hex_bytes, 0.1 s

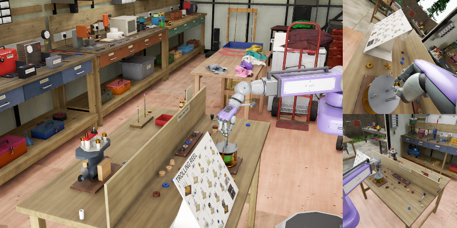R 267 735 1644, 0 100 0, -78 0 -63, 5, tips 15 38 121, 23 59 122, 6 58 123, -8 29 64, -17 31 56. Base. Camera 907, 0 36 93, 100 0 0

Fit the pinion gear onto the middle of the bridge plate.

8007FF833800800800FFF800800800800800800800800800800800800800800800800800800
